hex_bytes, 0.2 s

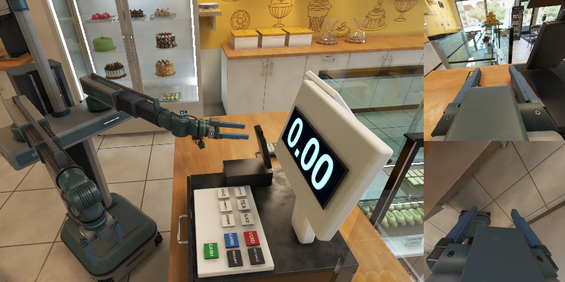R -341 718 477, 0 100 0, -64 0 -77, 80. L 107 519 840, 98 16 7, 8 -1 -100, 66. Camera 1654, -1 55 83, 100 3 0

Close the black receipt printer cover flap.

8008008008008008000009469CD6FA80E98D7E92BA
